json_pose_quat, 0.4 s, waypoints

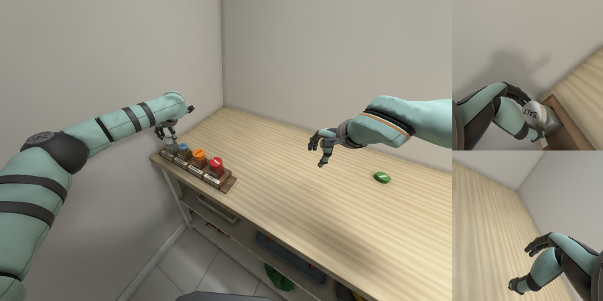R 495 -238 177, 0 0 -100, 100 0 0, 56, tips 13 5 104, 18 73 105, 3 73 105. L 644 283 102, 1 -1 -100, -38 -92 1, 50, tips 12 -8 105, 17 -70 105, 3 -71 105. Base. Camera 160 6 494, 73 5 -68, 6 -100 -1
{"right": {"position": [0.495, -0.238, 0.177], "rotation": [0.000, -0.708, -0.706, -0.001], "gripper": 0.056, "thumb": [0.013, 0.005, 0.104], "index": [0.018, 0.073, 0.105], "middle": [0.003, 0.073, 0.105]}, "left": {"position": [0.644, 0.283, 0.102], "rotation": [0.006, 0.981, -0.196, 0.006], "gripper": 0.050, "thumb": [0.012, -0.008, 0.105], "index": [0.017, -0.070, 0.105], "middle": [0.003, -0.071, 0.105]}, "base": [0.000, 0.000, 0.000]}

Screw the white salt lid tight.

{"right": {"position": [0.495, -0.239, 0.177], "rotation": [0.001, -0.708, -0.706, -0.001]}, "left": {"position": [0.644, 0.282, 0.103], "rotation": [0.001, 0.998, -0.067, -0.001], "gripper": 0.037, "thumb": [0.012, -0.013, 0.105], "index": [0.017, -0.063, 0.105], "middle": [0.003, -0.063, 0.105]}}
